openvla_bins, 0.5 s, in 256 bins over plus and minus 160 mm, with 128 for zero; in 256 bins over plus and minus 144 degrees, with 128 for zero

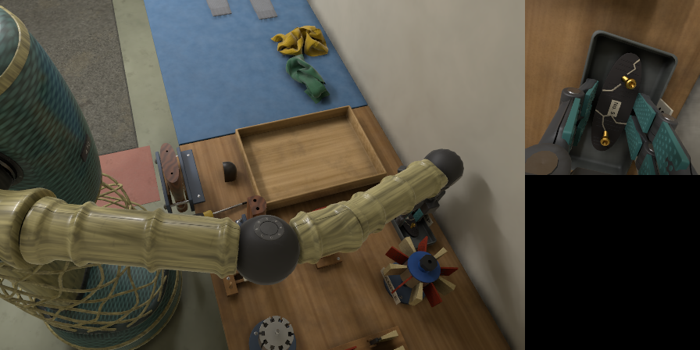R 396 107 1086, -4 53 85, 95 -24 20, 46. Base. Camera 983, 5 -53 -85

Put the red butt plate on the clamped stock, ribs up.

131 94 74 129 134 129 112 128 128 128
